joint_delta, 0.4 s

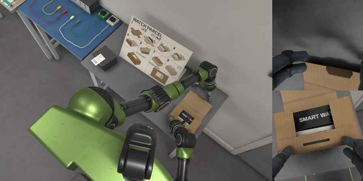R joints -33 -16 122 20 -62 118, 413 -5 67, 44 -1 -90, -11 -99 -4, 95, tips 0 -57 145, 12 55 146, -12 56 147. L joints -15 44 41 27 -81 102, 676 38 37, -4 22 -97, -2 -98 -22, 96, tips 0 89 139, 12 -24 131, -12 -25 131. Torso joints 617. Base. Camera -2 -26 1349, 30 25 -92, 65 -76 1

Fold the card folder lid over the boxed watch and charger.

R508498487519508487485t500502501i500488502m500499499 L498491511502474516501t500500500i500501499m500500500 B500500500
